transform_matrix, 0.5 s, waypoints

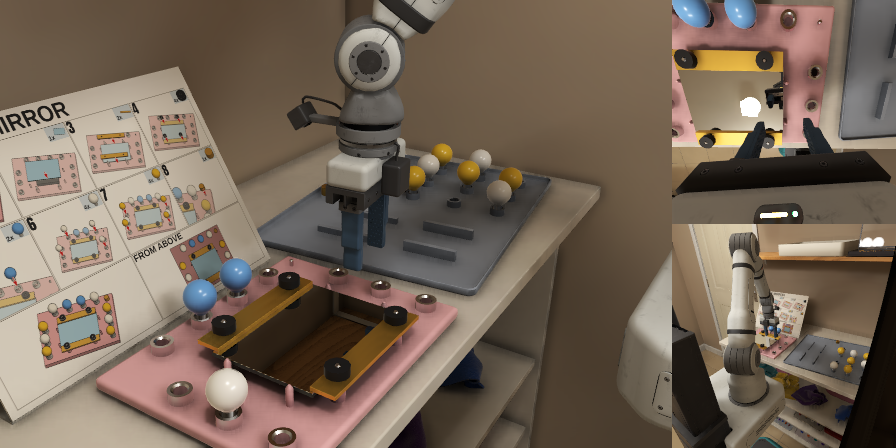R 456 218 110, 1 -1 -100, 14 -99 1, 54. Base. Camera 59 841 475, 52 -74 -41, -82 -58 0
matrix: 0.990 0.141 0.015 0.456 0.141 -0.990 -0.011 0.218 0.013 0.013 -1.000 0.110; gripper: 0.054
base: 0.000 0.000 0.000

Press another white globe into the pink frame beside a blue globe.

matrix: 0.992 0.123 0.008 0.458 0.123 -0.992 -0.005 0.015 0.007 0.006 -1.000 0.111
